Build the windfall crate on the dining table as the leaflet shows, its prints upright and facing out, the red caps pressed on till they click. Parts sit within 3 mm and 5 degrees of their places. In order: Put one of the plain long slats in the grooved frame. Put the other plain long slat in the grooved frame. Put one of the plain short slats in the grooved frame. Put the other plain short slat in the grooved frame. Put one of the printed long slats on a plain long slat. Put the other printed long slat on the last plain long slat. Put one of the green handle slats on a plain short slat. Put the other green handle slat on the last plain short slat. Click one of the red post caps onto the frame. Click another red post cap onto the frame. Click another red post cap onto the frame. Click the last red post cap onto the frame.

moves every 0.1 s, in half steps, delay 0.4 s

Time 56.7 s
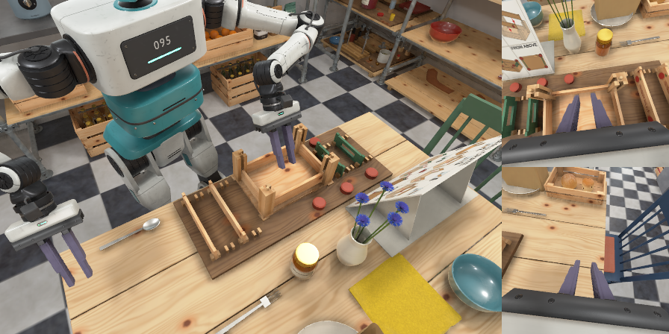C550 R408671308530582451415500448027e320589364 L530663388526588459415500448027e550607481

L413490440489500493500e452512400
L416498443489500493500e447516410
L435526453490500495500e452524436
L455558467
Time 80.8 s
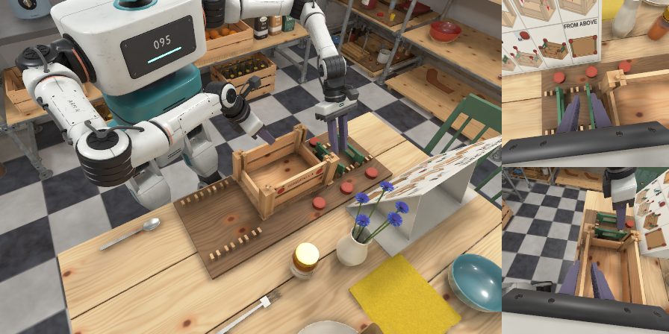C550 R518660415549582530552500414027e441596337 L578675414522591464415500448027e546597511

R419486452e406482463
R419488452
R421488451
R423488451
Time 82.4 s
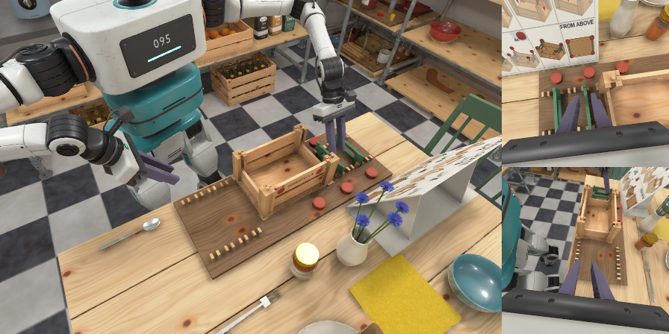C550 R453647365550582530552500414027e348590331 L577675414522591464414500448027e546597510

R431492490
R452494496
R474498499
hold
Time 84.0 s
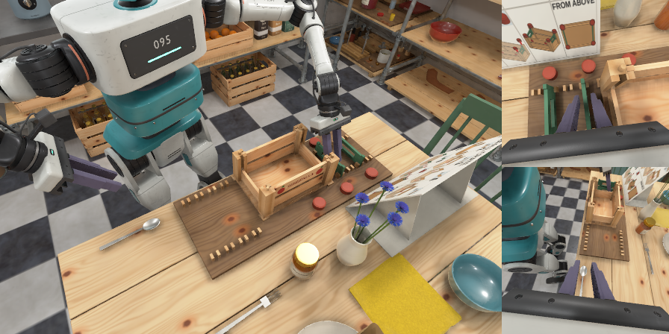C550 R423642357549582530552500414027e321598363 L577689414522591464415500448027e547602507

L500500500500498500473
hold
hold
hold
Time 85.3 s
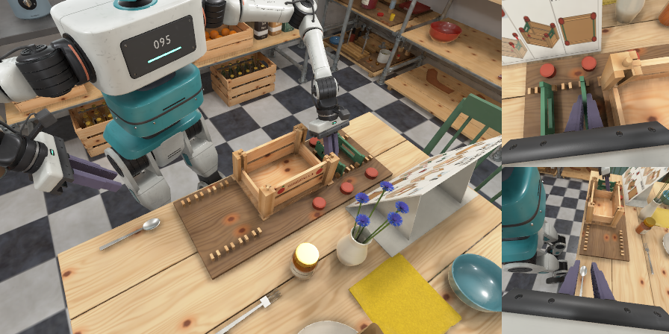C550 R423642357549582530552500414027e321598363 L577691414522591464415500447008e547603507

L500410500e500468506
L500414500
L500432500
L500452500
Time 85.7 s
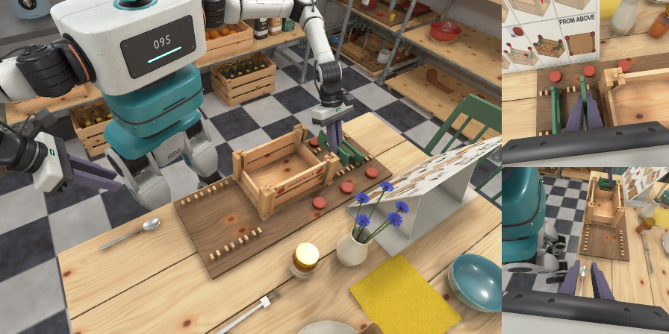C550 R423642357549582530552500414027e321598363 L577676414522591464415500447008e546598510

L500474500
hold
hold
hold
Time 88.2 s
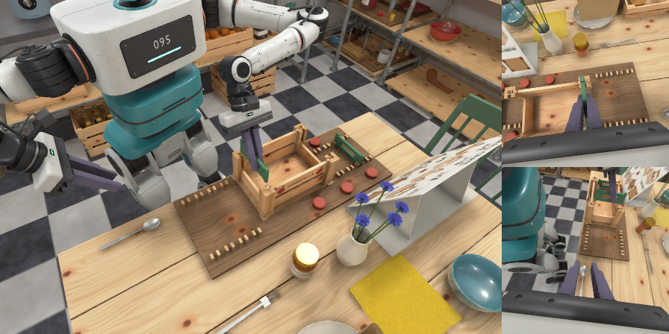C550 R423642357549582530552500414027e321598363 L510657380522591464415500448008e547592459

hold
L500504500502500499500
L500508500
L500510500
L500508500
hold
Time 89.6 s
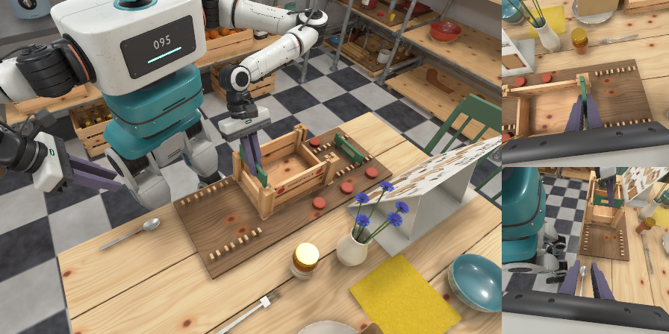C550 R423642357549582530552500414027e321599363 L509661380522591464415500448008e547595458

L500506500
hold
hold
L500522500
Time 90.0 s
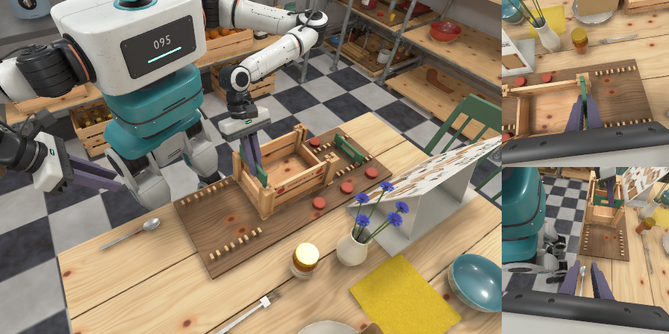C550 R423642357549582530552500414027e321599363 L509662380522591464415500448008e547595458

L500542500
L500550500
L500548500
L500536500
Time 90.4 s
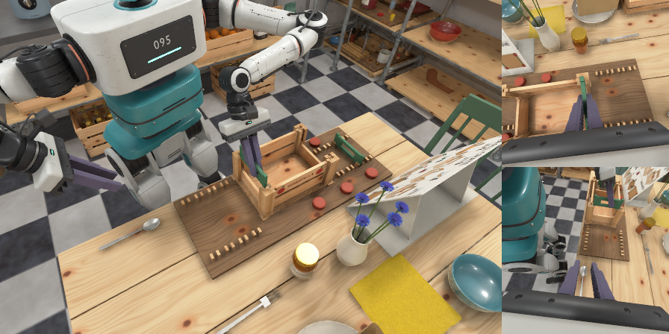C550 R423642357549582530552500414027e321599363 L509664380522591464415500448008e547596458

L500522500500500500519
hold
hold
L500500500
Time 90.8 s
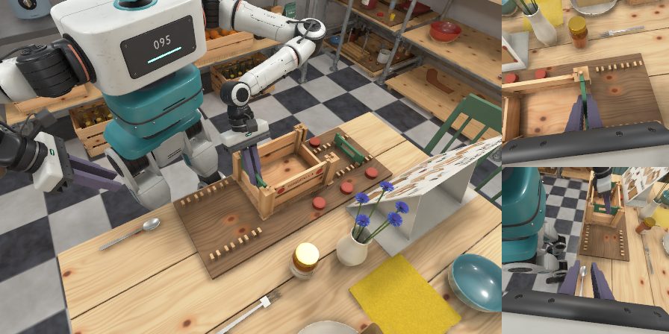C550 R423642357549582530552500414027e321599363 L509674380522591464415500448008e546601458

hold
hold
hold
hold
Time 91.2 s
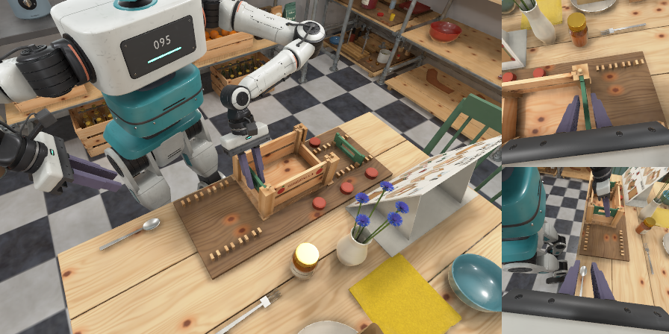C550 R423642357549582530552500414027e321599363 L509675380522591464415500448027e546603458

L500468500
L503434501e505462502
L516416509499500498500e510448516
L532414518497500499500e517448541
L559438530495500498500e519466572
L582468541492500494500e521484601
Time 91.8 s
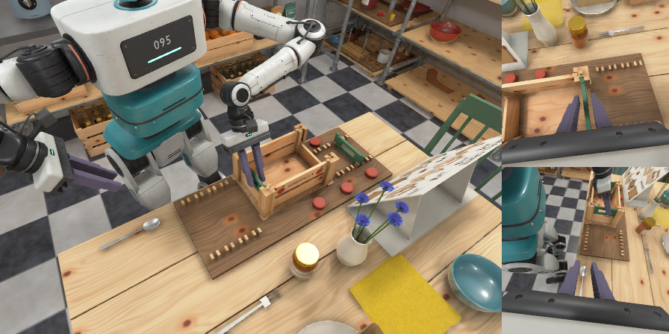C550 R423642357549582530552500414027e321599363 L510671380522591464415500448027e546602458

L593494548492500494500
L594508550492500494500
L594514550489500493500
L595512551489500493500
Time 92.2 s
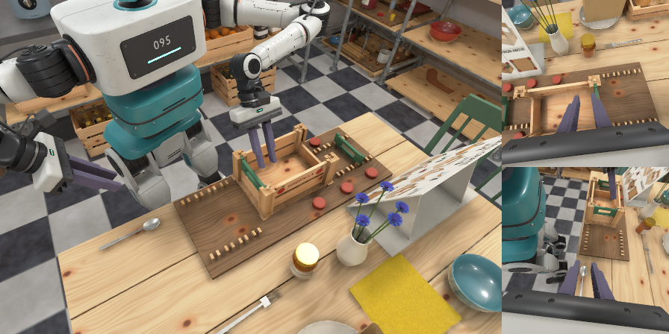C550 R423642357549582530552500414027e321599363 L519655385524589461415500448027e549592467

L596512551492500494500
L596512549492500494500
L594512550492500494500
L594510550489500493500e468496573
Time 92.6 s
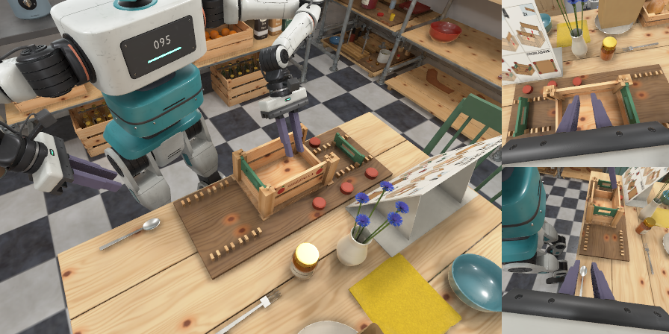C550 R423642357549582530552500414027e321599363 L540657396528585454414500448027e551593493

L596510549489500493500e469496562
L596510549492498494500e473498550
L594512550492498494500e476498540
L594514550489500493500
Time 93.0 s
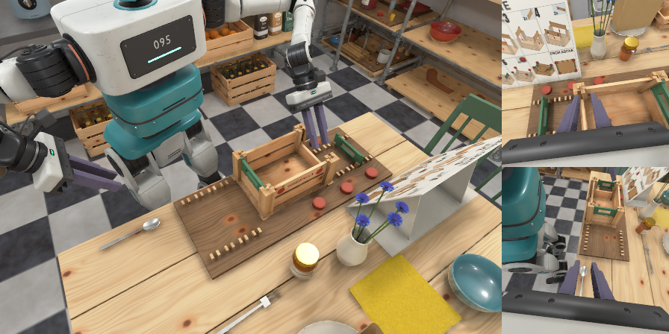C550 R423642357549582530552500414027e321599363 L561659407531580449414500448027e545595514

L587526548492500494500
L576540541492500494500
L549548525
L521550512
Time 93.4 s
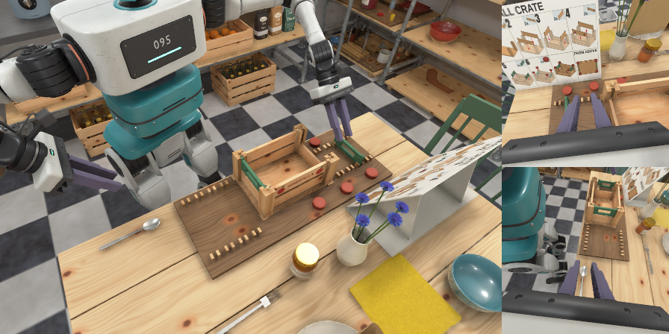C550 R423642357549582530552500414027e321599363 L582662418534575443414500448027e539594525

L503532503
L500510500
hold
hold
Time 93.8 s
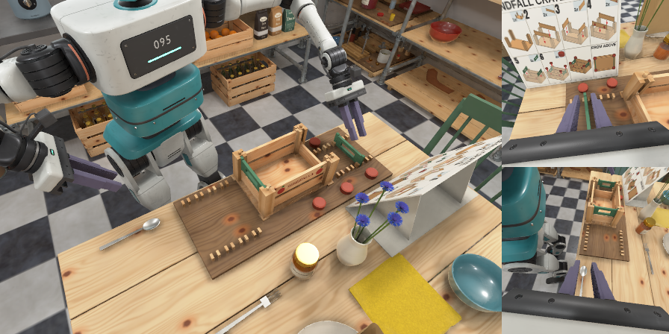C550 R423642357549582530552500414027e321598363 L596671425536571439414500448027e537595528

hold
L500524500
L500550500
L500566500500498500500
L501564502
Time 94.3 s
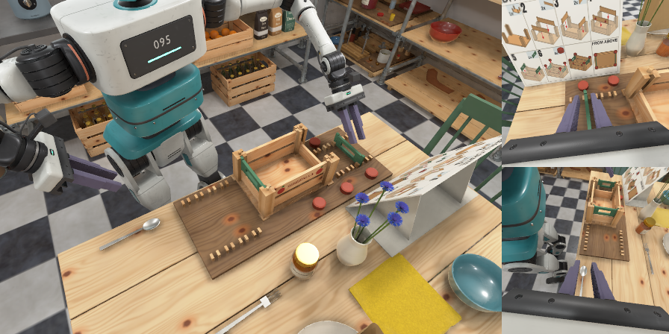C550 R423642357549582530552500414027e321598363 L596673425536571440414500448027e538596527

L500550500
L500532500
L500516500
hold
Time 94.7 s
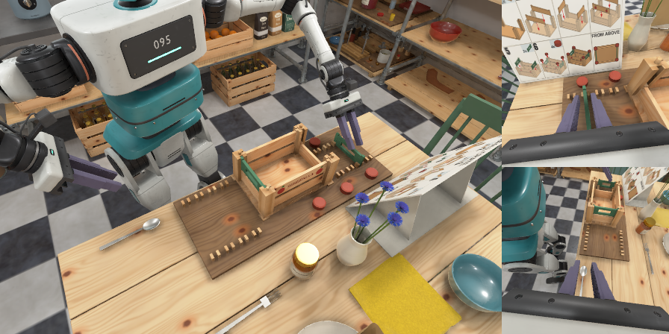C550 R423642357549582530552500414027e321598363 L596684425537571440415500448027e540600523

hold
L498500501500500500473
Le503494497
hold
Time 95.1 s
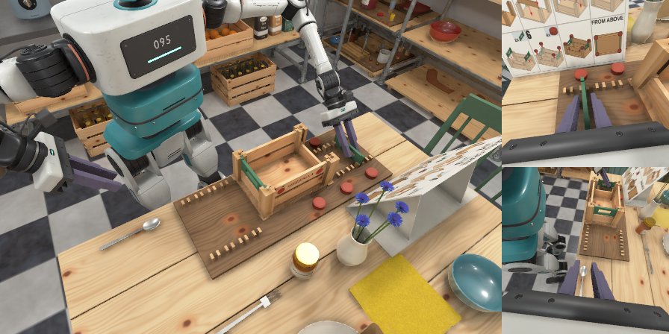C550 R423642357549582530552500414027e321598363 L596690425537571440415500448027e540602521

hold
L500500500
hold
L500498500
L500482500
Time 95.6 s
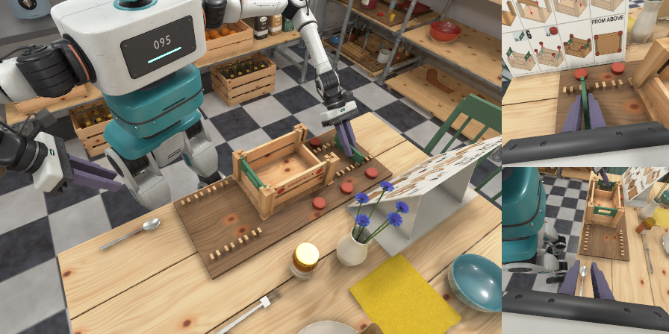C550 R423642357549582530552500414027e321599363 L596690425537571440415500448009e541601521

L500462500
L500446500
L500432500
L502420499
L500412500
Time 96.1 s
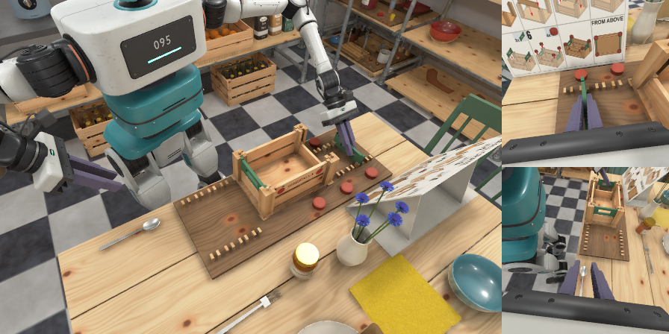C550 R423642357549582530552500414027e321599363 L596689425537571440415500448008e541601522

L499410498
L500412500
L500430500
L499450498
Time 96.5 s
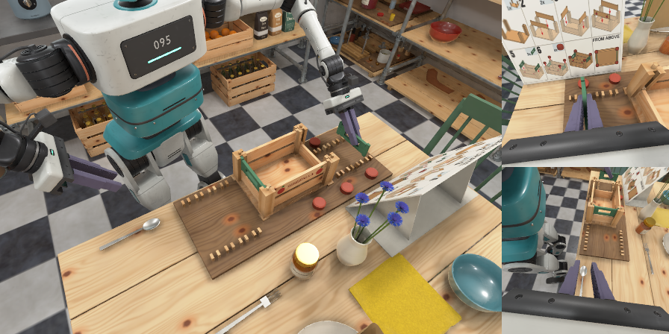C550 R423642357549582530552500414027e321599363 L596674425537571440415500447008e538596526

L502474499
hold
hold
hold
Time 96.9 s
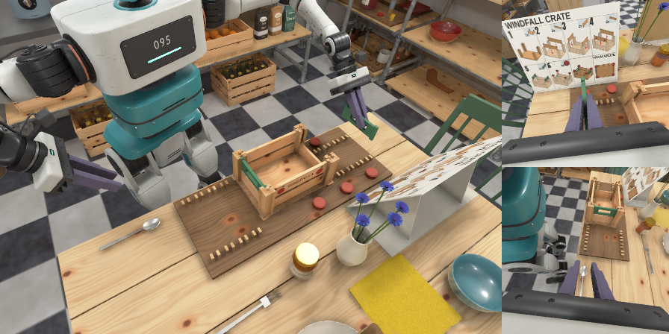C550 R423642357549582530552500414027e321599363 L596656425537571440415500448008e535593530

L473498488
L441494476
L420490467
L408490462
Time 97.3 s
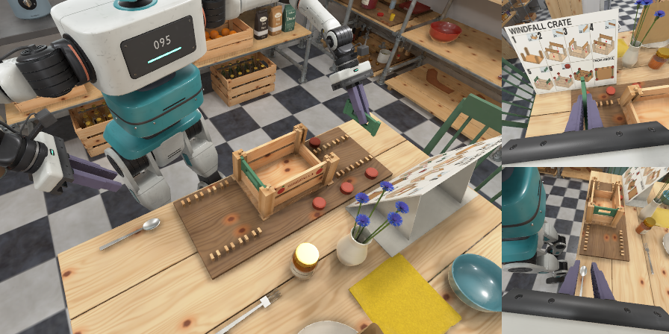C550 R423642357549582530552500414027e321599363 L596653425537571440415500448008e535593531

L403492460500502500500
L405494459
L418504465e520498478
L433518473
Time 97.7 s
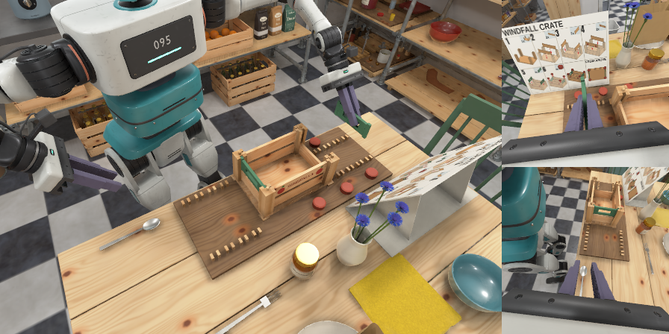C550 R423642357549582530552500414027e321599363 L585651421537571440415500447008e535593531

L462532484
L485542495
L497528499
hold
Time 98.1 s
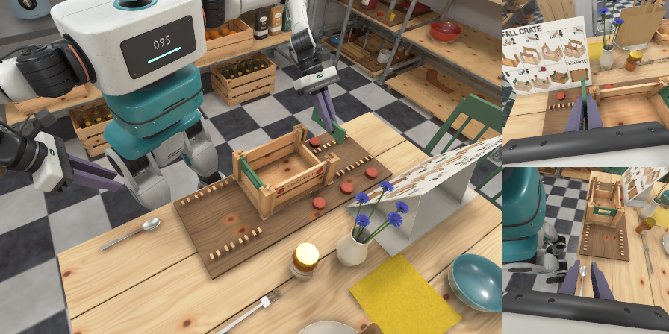C550 R423642357549582530552500414027e321599363 L565651413537571440415501448008e537593528

L500500500
hold
hold
L503504501
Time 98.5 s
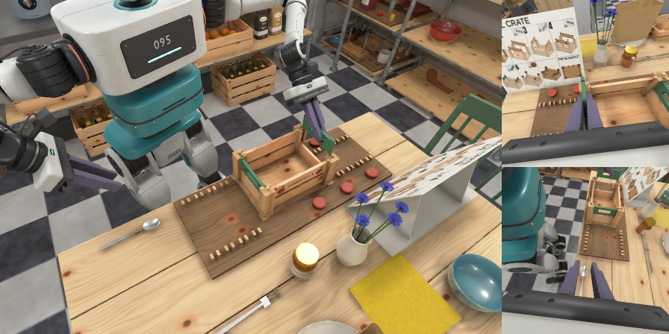C550 R423642357549582530552500414027e321599363 L560657410537571440415500448008e539595525

L503510503
L501510502
L501508502
L500504500
L499502498
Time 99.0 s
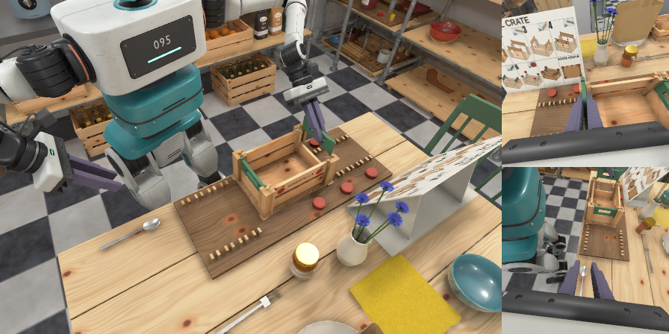C550 R423642357549582530552500414027e321599363 L560658411537571440414500448008e539595525

L497502499
hold
L497500499
L497502499
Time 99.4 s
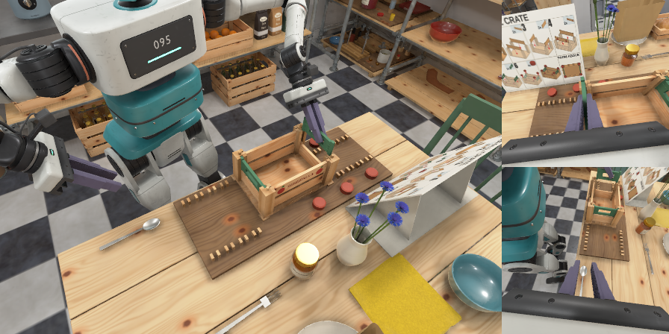C550 R423642357549582530552500414027e321599363 L560659411537571440415500448008e539595525

L500504500
L500504500
L502504499
hold
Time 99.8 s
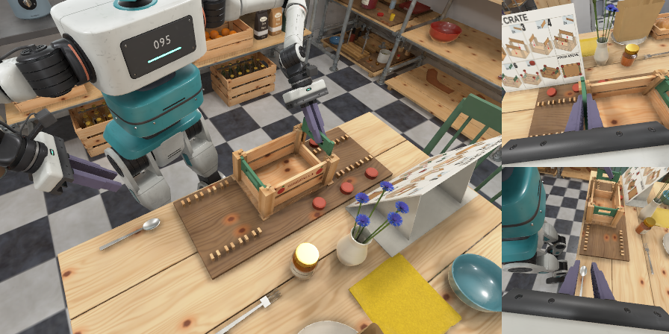C550 R423642357549582530552500414027e321599363 L560660411537571440415500448008e539595525

L501502502
hold
L500500500
hold
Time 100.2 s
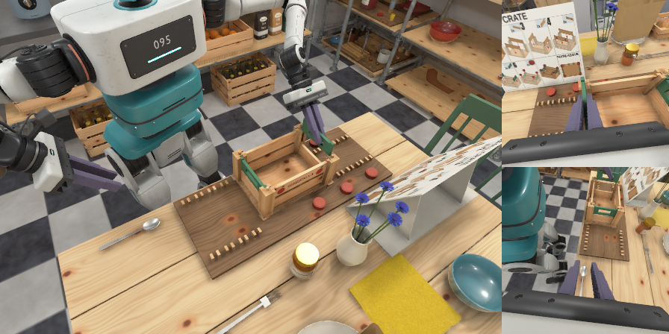C550 R423642357549582530552500414027e321599363 L560661411537571440415500448008e539595524

L500502500
L500520500
L500542500
L500550500
L500548500
L500536500
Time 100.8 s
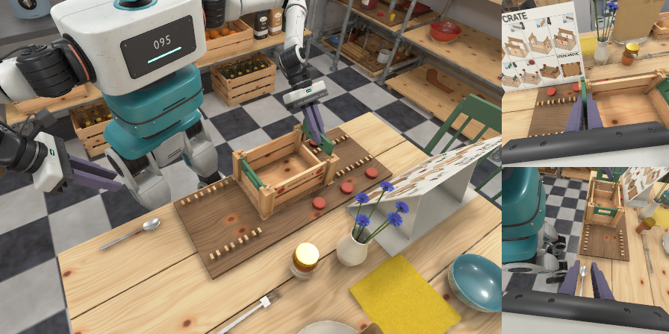C550 R423642357549582530552500414027e321599363 L560661411537571440414500448008e539596524

L500522500500500500519
L500510500
hold
hold
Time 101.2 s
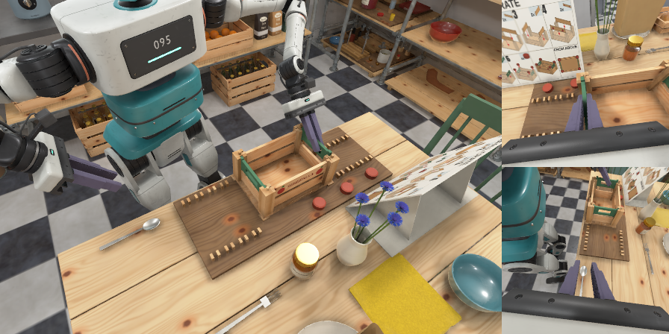C550 R423642357549582530552500414027e321599363 L560671411537571440414500448008e540599522

hold
hold
hold
hold
hold
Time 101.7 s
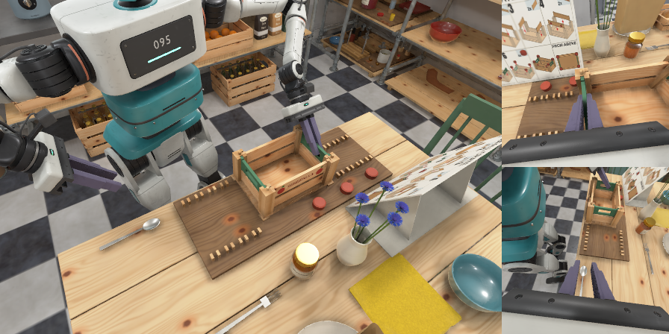C550 R423642357549582530552500414027e321599363 L560673411537571440414500448008e541600522

hold
L500468500
L502436499500502500500
L509422490500510500500
L519426481501518502500e499472509
L530452470501528502500e506476494
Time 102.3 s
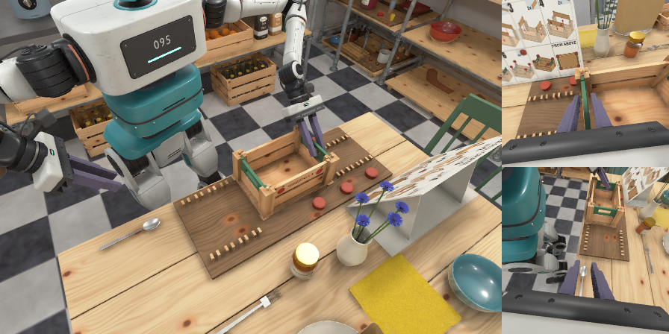C550 R423642357549582530552500414027e321599363 L560674411537571440414500448027e541600522

L536482464500534500500
L538496463500538500500
L538498463500538500500
L538498463499536498500
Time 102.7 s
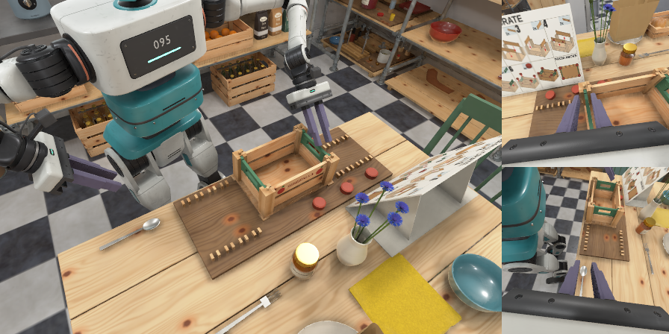C550 R423642357549582530552500414027e321599363 L562659409532571437411500454027e539595524

L538500463499536498527
L537500466500538500500
L537504466500538500500
L535528466498536501500
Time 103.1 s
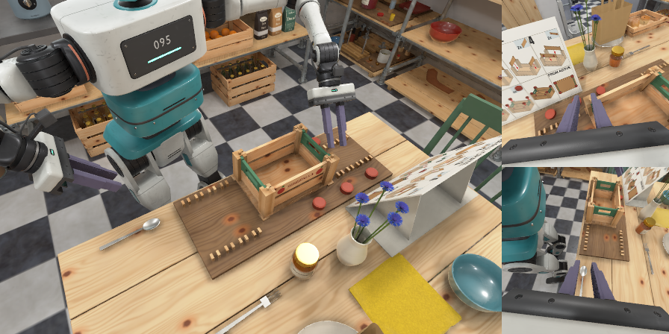C550 R423642357549582530552500414027e321599363 L571656401514571431402500480027e543593518

L530554470497532499500
L521580482499520498500
L512594492499508498500
L504584499
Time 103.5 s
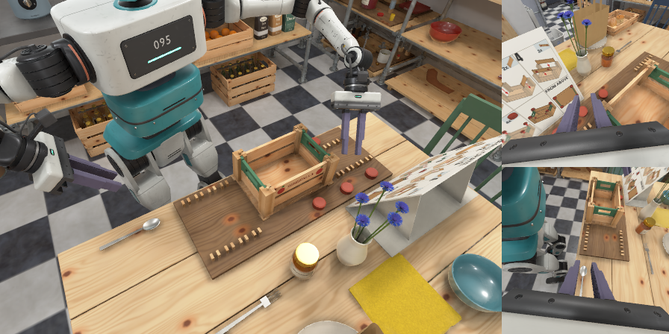C550 R423642357549582530552500414027e321599363 L580657392492571430401499511037e549598501

L503562501
L503532501
hold
hold
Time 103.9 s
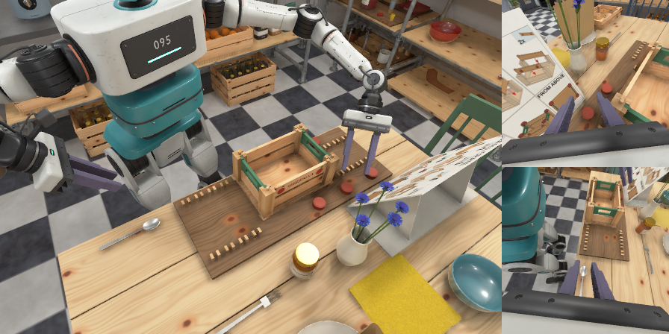C550 R423642357549582530552500414027e321599363 L584672388482570431403499524054e549606491

hold
hold
L500520500
L501538502
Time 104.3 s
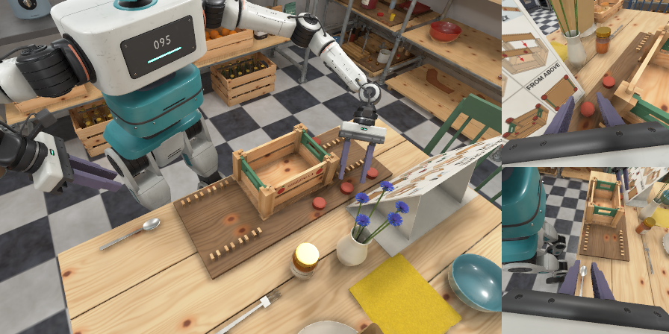C550 R423642357549582530552500414027e321599363 L584681388483570431403500524054e549610489

L501548502
L503546501
L500536500
L500524500
L500512500
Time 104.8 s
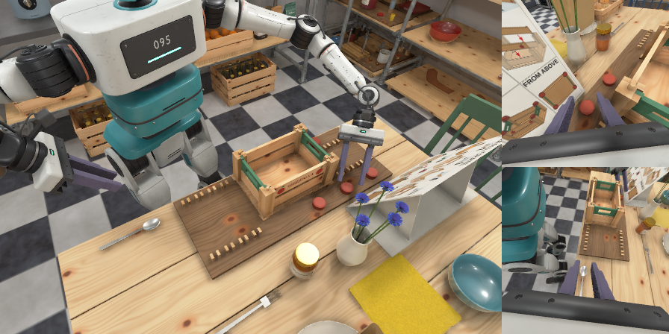C550 R423642357549582530552500414027e321599363 L584685389483571431403500524054e548612488

L500504500
hold
L500500500500500500460
L500500500500500500460
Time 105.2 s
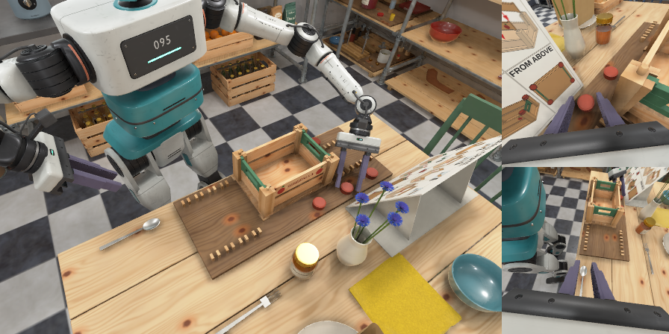C550 R423642357549582530552500414027e321599363 L584693389483570431403500524054e547617485

L500500500500500500460
L500500500500500500460
L500496500500500500490
L500478500500500500490
L500456500500500500490
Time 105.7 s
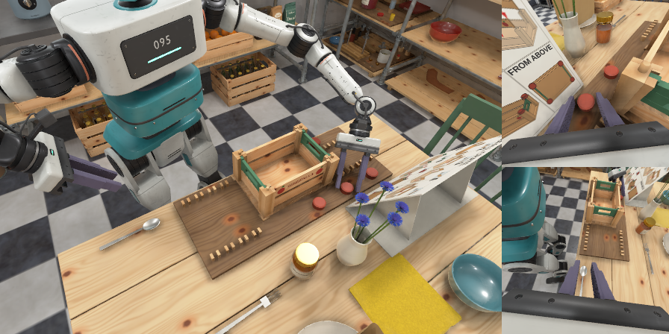C550 R423642357549582530552500414027e321599363 L584693389483570431403500524040e547617485

L500432500
L500414500e512448523
L501400502
L501398502
